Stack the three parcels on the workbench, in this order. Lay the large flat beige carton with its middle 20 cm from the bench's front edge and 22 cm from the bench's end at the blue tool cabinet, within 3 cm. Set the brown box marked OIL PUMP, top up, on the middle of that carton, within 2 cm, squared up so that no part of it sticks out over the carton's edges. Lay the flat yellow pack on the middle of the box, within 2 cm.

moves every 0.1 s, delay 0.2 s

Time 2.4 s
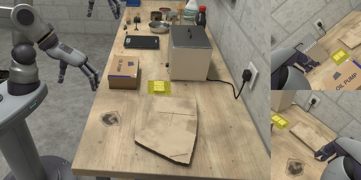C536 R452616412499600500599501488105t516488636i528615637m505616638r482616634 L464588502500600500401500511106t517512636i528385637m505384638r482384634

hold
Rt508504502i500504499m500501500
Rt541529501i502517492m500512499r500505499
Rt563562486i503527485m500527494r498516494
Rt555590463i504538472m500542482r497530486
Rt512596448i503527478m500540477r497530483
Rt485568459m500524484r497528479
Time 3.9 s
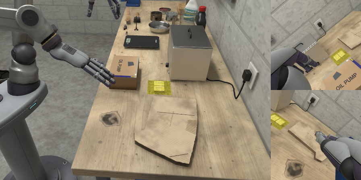C536 R457619413499600498599501484033t561614581i533658606m505670611r478661605 L464588502500600500401500511106t517512636i528385637m505384638r482384634

R541528512497509496500
R541529511497509495500
R541529510497509494500
R540531510497509494500
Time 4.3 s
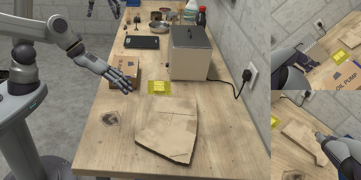C536 R476632419503600492595495470033t561614582i533658606m505670611r478660606 L464588502500600500401500511106t517512636i528385637m505384638r482384634

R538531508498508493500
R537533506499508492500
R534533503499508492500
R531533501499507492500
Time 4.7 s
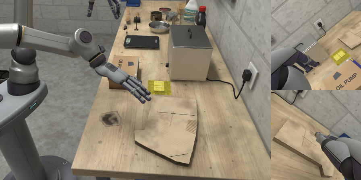C536 R493646422511599488589485458033t561614582i533658606m506670611r478660606 L464588502500600500401500511106t517512636i528385637m506384638r482384634

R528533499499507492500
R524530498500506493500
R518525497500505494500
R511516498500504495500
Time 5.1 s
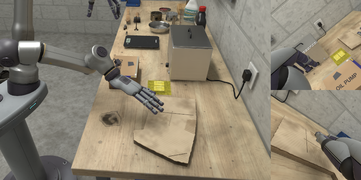C536 R504659422519597485583477450033t561614582i533658606m506670611r478660606 L464588502500600500401500511106t517512636i528385637m505384638r482384634

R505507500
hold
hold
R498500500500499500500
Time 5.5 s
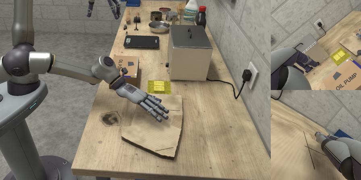C536 R509664421523596485579472446033t561614582i533658606m505670611r478660606 L464588502500600500401500511106t517512636i528385637m506384638r482384634

R491500500499497501500
R482500501498494501500
R474500503499492501500
R469500503501491500500
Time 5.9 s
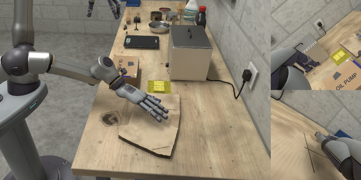C536 R506664421523596484581472449033t561614582i533658606m506670611r478660606 L464588502500600500401500511106t517512636i528385637m506384638r482384634

R472500504502491500500
R479501503502493500500
R489501502
R497500500501499501500
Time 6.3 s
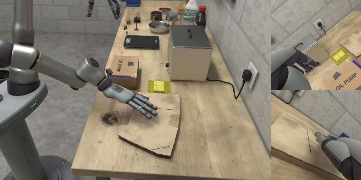C536 R495664423526596487587471460033t561614582i533658606m506670611r478660606 L464588502500600500401500511106t517512636i528385637m505384638r482384634

hold
hold
R499510501
R498520501500500501500
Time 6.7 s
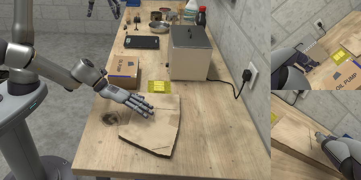C536 R493664423525596489588472461033t561614582i533658606m506670611r478660606 L464588502500600500401500511106t517512636i528385637m506384638r482384634

R495522502502500504500
R490517503503500506500
R483511503502501505500m500498503r500499501
R476510502501502504500m500496505r500499502
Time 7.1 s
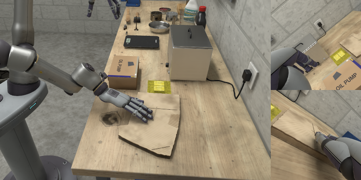C536 R491670424523597490589475461035t561614582i534660604m505673607r478662604 L464588502500600500401500511106t517512636i528385637m506384638r482384634

R475509501502503503500m500495506
R477509500m500494507r500497504
R485508500502502504500m500493508r500497504
Ri499496505m500494508
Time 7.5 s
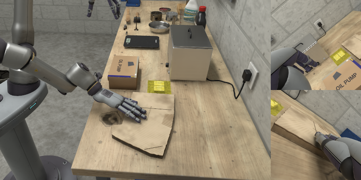C536 R483671425523597490588475459037t561614582i534662601m505675604r477664601 L464588502500600500401500511106t517512636i528385637m505384638r482384634

R496508500m500492510r501496506
Ri499496506m500491511
Rm500490512
R497508500i499494507m500490512r501495506 Lt519490502i501492497m500496500r500499500
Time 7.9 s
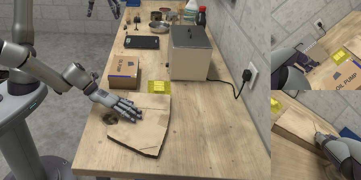C536 R481671425522597489587475458037t561614582i534662602m505674605r477663602 L464588502500600500401500511106t517512636i528385637m506384638r482384634

Ri499496506m500490512 Lt552458496i503477488m500486497r499491497
Rm500491510 Lt565425477i504468480m500468492r498481493
Ri499494507m500491511r501494507 Lt542404455i504466473m500457480r497470485
Ri499493508r501493508 Lt496411449i503478479m500465480r497467478
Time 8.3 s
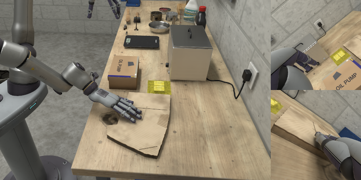C536 R481671425523597489587475458036t561614582i534661603m506673607r478662604 L464588502500600500401500511093t567476633i531364627m506369636r481375631

Rr501493508 Lt476443466r498482486
Ri499494506m500489513r501493508 Lt480475484i500496495m500489489r499489490
Ri499494507m500488513 Lt491492495r499493493
R496509500 L500501500t496497498m500496496
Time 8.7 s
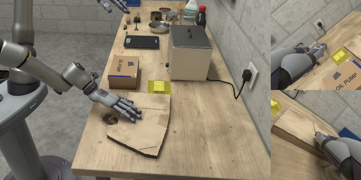C536 R481670425523597489587474458035t561614582i534659605m505672608r478661605 L464588502500600500401500511034t565389583i533342606m506334615r478345612

R498502501502501503500r501493507 L500504500496498502500
R499494502503501502500m500488512 L500507500492495505500t498499500
R500483504509501503500r501495505 L500510500489493507500
R499473506515502505500i500501499m500492508r500496504 L500512500488491508500
